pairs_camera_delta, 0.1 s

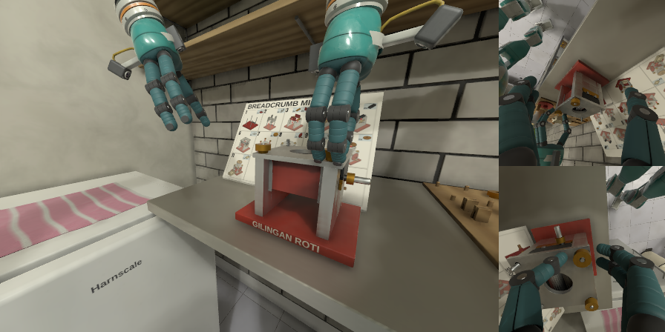R 118 -24 226, 0 97 24, -67 18 -72, 43, tips 0 -30 145, 12 29 146, -12 29 146. L -98 -83 292, 42 88 22, -1 -24 97, 126, tips 0 75 146, 12 -74 146, -12 -74 147. Base. Head -20 14. Camera 186, 0 -97 -24

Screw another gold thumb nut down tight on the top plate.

R: position x=+0 y=-19 z=-4 rotation rx=+0.0 ry=+0.5 rz=+0.1 grip=-1 thumb thumb_x=+0 thumb_y=+1 thumb_z=+0 index index_x=+0 index_y=+0 index_z=+0 middle middle_x=+0 middle_y=+0 middle_z=+0 | L: position x=+0 y=+0 z=+0 thumb thumb_x=+0 thumb_y=+0 thumb_z=+0 index index_x=+0 index_y=+0 index_z=+0 middle middle_x=+0 middle_y=+0 middle_z=+0 | base forward=+0 left=+0 turn_left=+0.0
